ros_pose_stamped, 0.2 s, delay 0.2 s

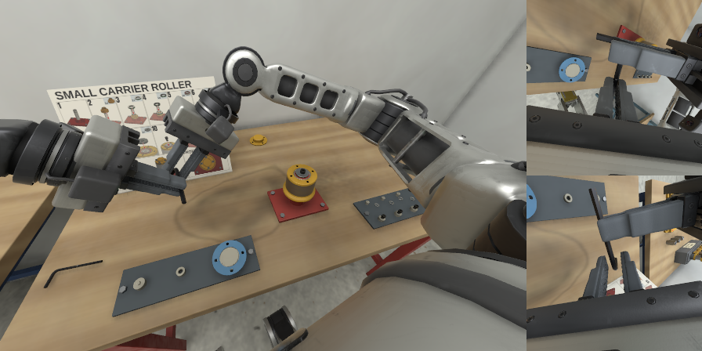R 400 1 199, 0 71 -70, 0 70 71, 20. L 352 5 208, 0 -70 -71, 0 -71 70, 6. Base. Camera 113 -37 422, 64 -32 -70, -45 -89 0
right_pose: {position: {x: 0.3996, y: 0.0014, z: 0.1991}, orientation: {x: -0.001, y: -0.923, z: -0.384, w: 0.001}}
right_gripper: {position: 0.0198}
left_pose: {position: {x: 0.3524, y: 0.0047, z: 0.2077}, orientation: {x: 0.926, y: -0.001, z: 0.001, w: 0.379}}
left_gripper: {position: 0.0057}
base: {forward: 0.0000, left: 0.0000, turn_left: 0.000}

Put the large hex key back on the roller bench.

right_pose: {position: {x: 0.3994, y: -0.0046, z: 0.2051}, orientation: {x: -0.001, y: -0.923, z: -0.385, w: 0.002}}
right_gripper: {position: 0.0223}
left_pose: {position: {x: 0.3523, y: 0.0046, z: 0.2078}, orientation: {x: 0.925, y: -0.002, z: 0.001, w: 0.379}}
left_gripper: {position: 0.0000}
